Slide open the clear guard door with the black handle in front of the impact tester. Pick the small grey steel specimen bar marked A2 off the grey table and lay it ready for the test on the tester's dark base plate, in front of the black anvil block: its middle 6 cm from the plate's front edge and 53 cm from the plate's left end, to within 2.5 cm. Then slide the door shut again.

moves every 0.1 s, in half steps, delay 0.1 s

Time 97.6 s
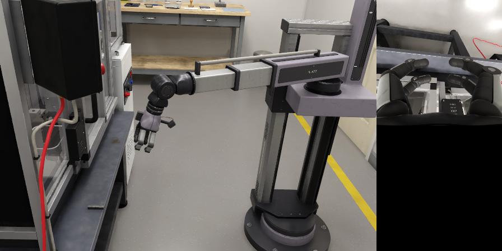C526 R461657522467594494518500402034t518475630i518525630m482525630r482476630e504600537

R486490500499502513500
R478484499498504520500
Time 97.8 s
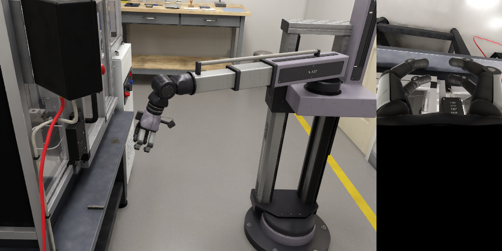C526 R460657522464593494517501401034t518475630i518525630m482525630r482476630e505600537

R469476500496506528500
R464468499497506533500
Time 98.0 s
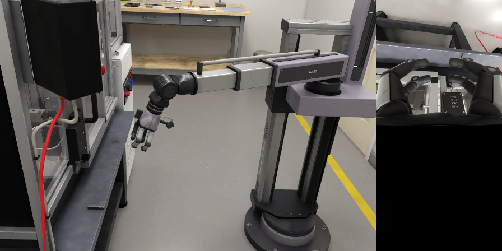C526 R458656522459591494516501401034t518475630i518525630m482525630r482476630e506600537

R461464498496506535500
R461458498496506535500
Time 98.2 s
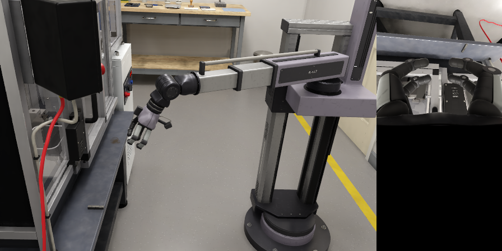C526 R453651522446584494513501401034t518475630i518525630m482525630r482476630e508600537

R461454498496508535500
R461448498496508535500
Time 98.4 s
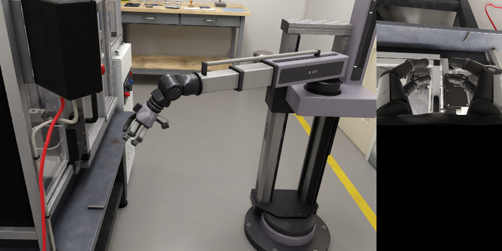C526 R449647522436577494511502401034t518475630i518525630m482525630r482475630e510600537

R461446498497506537500
R461444498496506535500
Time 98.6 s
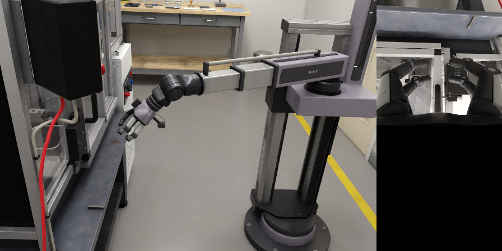C526 R444641522427568495508501400034t518475630i518525630m482525630r482475630e511600536

R458442498496506535500
R458442498498506534500t500502500i500498500m500498500r500502500
